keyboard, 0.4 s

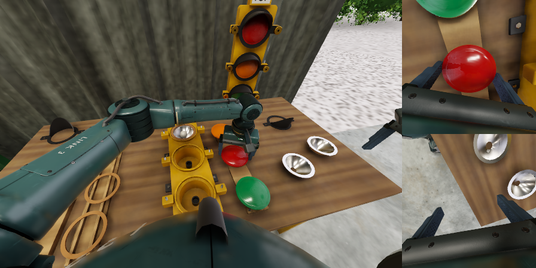R 463 281 185, 0 100 0, 0 0 100, 110. L 131 420 324, 0 100 -1, -98 0 22, 103. Base. Head 3 44. Camera 1307, 0 69 72, 100 0 0

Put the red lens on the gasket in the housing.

L> a30 r57 w29 x4
